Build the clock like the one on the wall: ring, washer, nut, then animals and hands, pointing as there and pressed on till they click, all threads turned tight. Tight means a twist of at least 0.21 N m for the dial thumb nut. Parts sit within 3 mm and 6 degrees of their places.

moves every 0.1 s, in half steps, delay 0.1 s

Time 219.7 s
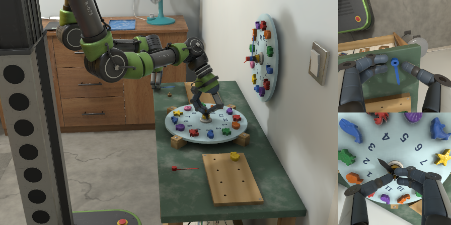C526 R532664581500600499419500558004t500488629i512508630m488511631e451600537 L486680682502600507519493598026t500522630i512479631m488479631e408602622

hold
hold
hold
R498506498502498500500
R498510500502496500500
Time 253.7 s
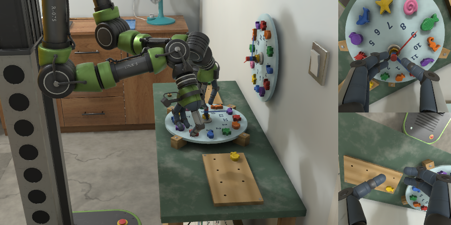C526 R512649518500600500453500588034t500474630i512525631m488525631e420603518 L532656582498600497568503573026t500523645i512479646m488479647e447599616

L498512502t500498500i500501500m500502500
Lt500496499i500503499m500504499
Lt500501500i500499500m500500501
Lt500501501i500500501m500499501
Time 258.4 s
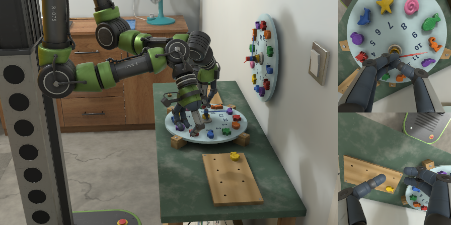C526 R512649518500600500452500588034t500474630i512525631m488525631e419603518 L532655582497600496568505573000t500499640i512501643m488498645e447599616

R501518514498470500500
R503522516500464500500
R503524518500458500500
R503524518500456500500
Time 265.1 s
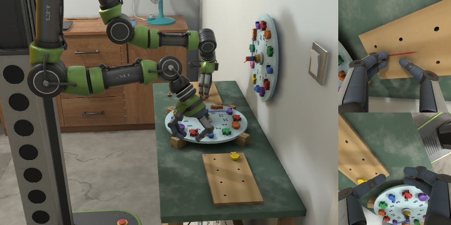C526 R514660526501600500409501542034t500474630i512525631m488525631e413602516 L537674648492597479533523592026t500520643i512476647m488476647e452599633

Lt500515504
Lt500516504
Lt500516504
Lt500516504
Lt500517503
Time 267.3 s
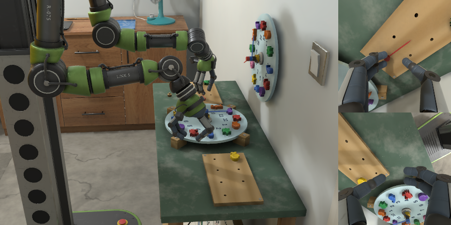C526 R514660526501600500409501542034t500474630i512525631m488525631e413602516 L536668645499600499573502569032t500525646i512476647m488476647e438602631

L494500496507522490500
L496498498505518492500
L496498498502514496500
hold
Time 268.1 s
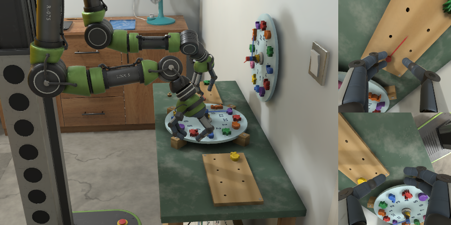C526 R514660526501600500409501542034t500474630i512525631m488525631e413602516 L535668644506600504584493554032t500525646i512476647m488476647e432603630

hold
Lt500507502i500493502m500493502
Lt500523504i500477504m500477504
Lt500536502i500461502m500461502
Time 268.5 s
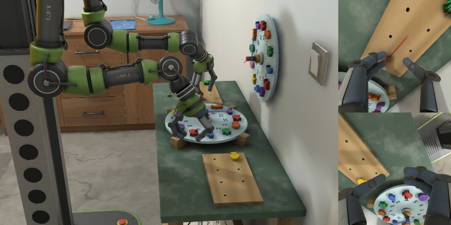C526 R514660526501600500409501542034t500474630i512525631m488525631e413602516 L535668644506600504583493555040t500529647i512472648m488472648e432603630

Lt500540497i500459497m500462498
Lt500529496m500471496
Li500486496m500485496
hold
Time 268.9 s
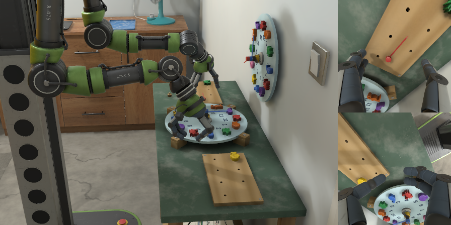C526 R514660526501600500409501542034t500474630i512525631m488525631e413602516 L535668644506600504583493555126t500574646i512428647m488428648e432603630

Lm500498499
Lt500496500i500504500m500503500
L498500498500502500500t500487500i500512500m500512500
L498500498500504500500i500512500m500512500
L498500496500506500500t500490499i500511499m500510499
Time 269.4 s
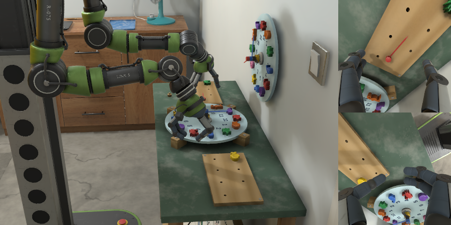C526 R514660526501600500409501542034t500474630i512525631m488525631e413602516 L535668644506600504584493554121t500570646i512432647m488432647e432603630

L498500496500508500500t500490499i500511499m500511499
L498500496500508500500t500489500i500512500m500511500
L496500496500508500500t500488500i500513500m500512500
L496500496500506500500t500488498i500513494m500513496
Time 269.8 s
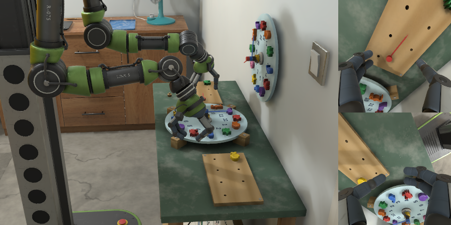C526 R514660526501600500409501542034t500474630i512525631m488525631e413602516 L535669644506600503586493551092t500556646i512447646m488447646e431603630

L496500496500506500500t500489494i500512490m500512492
L498500496500506500500t500487488i500513486m500514485
L498500496500508500500t500487486i500511490m500512488
L498500496t500489490i500511494m500511493
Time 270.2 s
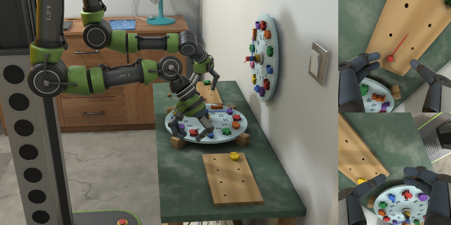C526 R514660526501600500409501542034t500474630i512525631m488525631e413602516 L535669643506600503588493548059t500540640i512465637m488464638e431603630

L496500496500506500500t500490495i500509498m500510498
L496500496500506500500t500491498i500506499m500506499
L496500496500508500500t500494499i500505499m500505499
L498500496500508500500t500499499i500501499m500501499
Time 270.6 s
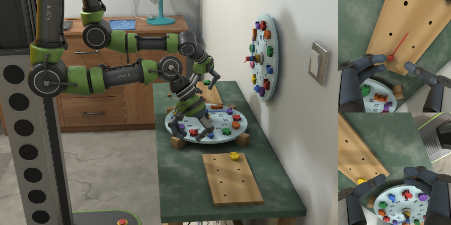C526 R514660526501600500409501542034t500474630i512525631m488525631e413602516 L535669642506600503589493544033t500526630i512476631m488476631e430603630

L498500496500508500500t500497498i500503499m500504499
L498502496500506498500t500498500i500501500m500501500
L496502496500506498500t500495498i500503499m500503499
L496500496500506500500t500493497i500505498m500505498
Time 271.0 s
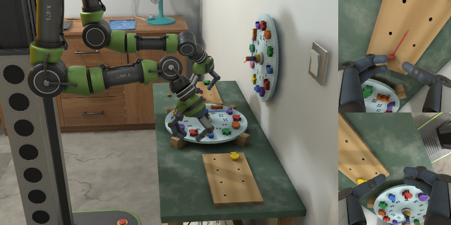C526 R514660526501600500409501542034t500474630i512525631m488525631e413602516 L535669641506600503591493540026t500522628i512479630m488479630e430603630

L498500496500508500500t500501501i500499501m500500501
L498500496
L498500496500506500500
L496500496500506500500
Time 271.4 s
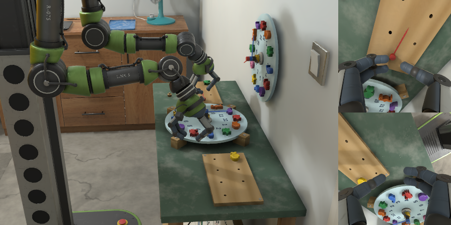C526 R514660526501600500409501542034t500474630i512525631m488525631e413602516 L535670641507600503593493536023t500521628i512480630m488481630e429603630

L496500496500508500500m500499500
hold
hold
hold
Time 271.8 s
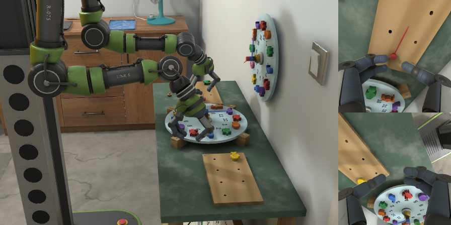C526 R514660526501600500409501542034t500474630i512525631m488525631e413602516 L534670640506600503594493533026t500522629i512479631m488479631e429603630

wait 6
L498510500
L498522500
L498530500
L498530500
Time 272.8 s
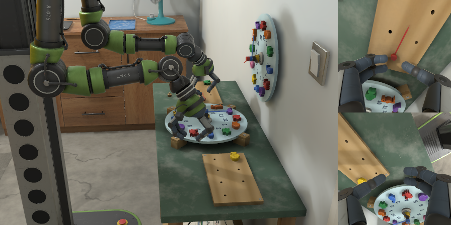C526 R514660526501600500409501542034t500474630i512525631m488525631e413602516 L534672640506600503594493532026t500522629i512479631m488479631e429603630

L498524500
L498518500
hold
L500504500
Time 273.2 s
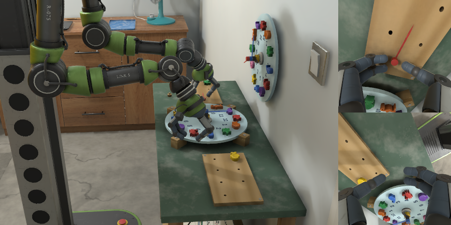C526 R514660526501600500409501542034t500474630i512525631m488525631e413602516 L534676640506600503594493532026t500522629i512479631m488479631e430603630

hold
hold
hold
Lt500496500i500504500m500504500
Lt500495500i500505500m500505500
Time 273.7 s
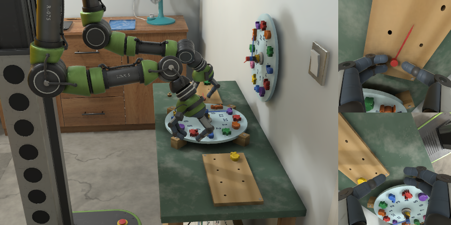C526 R514660526501600500409501542034t500474630i512525631m488525631e413602516 L535677640507600503594493532026t500522629i512479631m488479631e430603630

Li500505500m500505500
Lt500495500i500505500m500505500
Lt500495500i500505500m500505500
Lt500495500i500505500m500505500
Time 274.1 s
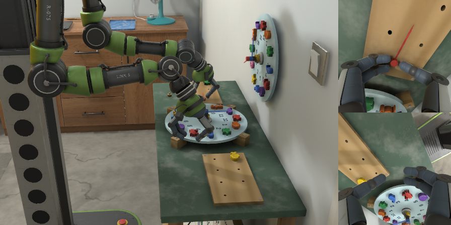C526 R514660526501600500409501542034t500474630i512525631m488525631e413602516 L535677640507600503594493532016t500517629i512484631m488484631e430603630

Lt500495500i500505500m500505500
Lt500495500i500505500m500505500
Lt500495500i500505500m500505500
Lt500501500i500506499m500506499
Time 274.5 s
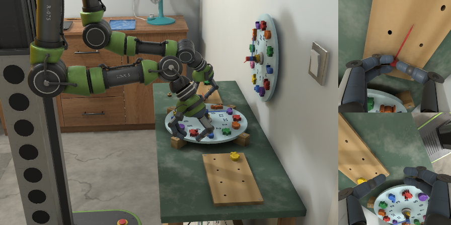C526 R514660526501600500409501542034t500474630i512525631m488525631e413602516 L535677640507600503594493532005t500511629i512490631m488490631e430603630

Lt500499499i500502499m500502499
Lt500497498i500502498m500503498
L498500500t500495497i500502497m500503497
hold
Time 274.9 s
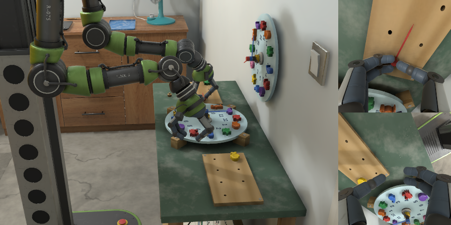C526 R514660526501600500409501542034t500474630i512525631m488525631e413602516 L535677640507600503594493532003t500512630i512491632m488491632e430603630

L498498500i500503498
L498496500
L498494500
L498486500
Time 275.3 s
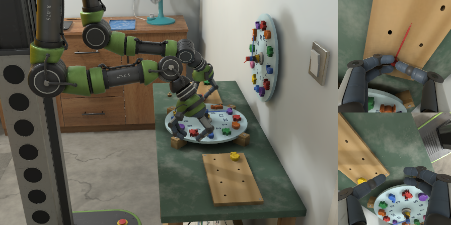C526 R514660526501600500409501542034t500474630i512525631m488525631e413602516 L534677640506600503594493532002t500510629i512491631m488491631e430603630

L498474498500498500500
L499456490500496500500
L498442476500494500500
L497432452500486500500
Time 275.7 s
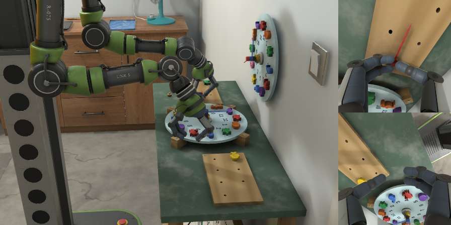C526 R514660526501600500409501542034t500474630i512525631m488525631e413602516 L534672639506600503594493534002t500510629i512491631m488491631e429603630

L495428428500480500500
L494436403500472500500
L493446387500468500500
L492458379500464500500
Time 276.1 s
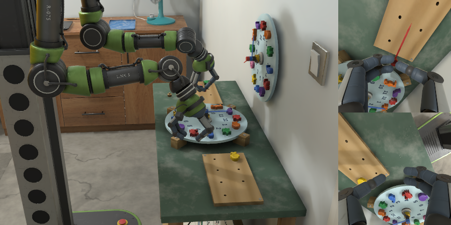C526 R514660526501600500409501542034t500474630i512525631m488525631e413602516 L534661629506600503590493543002t500510629i512491631m488491631e429603630

L492466375498462500500
L492476373498462500500
L494484375498464500500
L494492383500466500500
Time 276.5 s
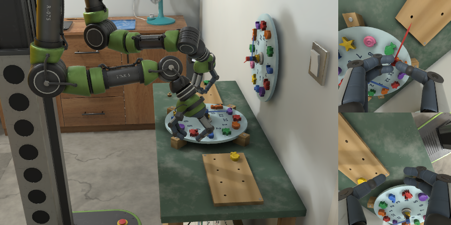C526 R514660526501600500409501542034t500474630i512525631m488525631e413602516 L533655608506600504578493562002t500510629i512491631m488491631e435603626

L493496395500470500500
L494500413500474500500
L495504429498480502500
L495510452498486502500
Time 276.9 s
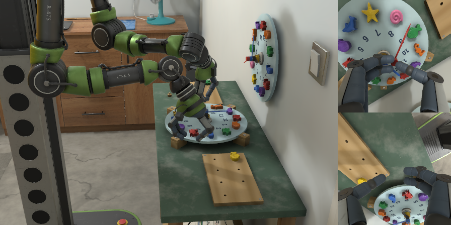C526 R514660526501600500409501542034t500474630i512525631m488525631e413602516 L532654589505600506565492575002t500510629i512491631m488491631e444600618

L496514470498492502500
L497512486500496500500
hold
hold
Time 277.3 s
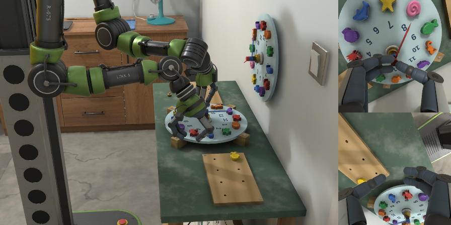C526 R514660526501600500409501542034t500474630i512525631m488525631e413602516 L531657582504600506560493580002t500510629i512491631m488491631e448599614

hold
L500498500500504500500
L500500500500510500500
L500504502
L498510502
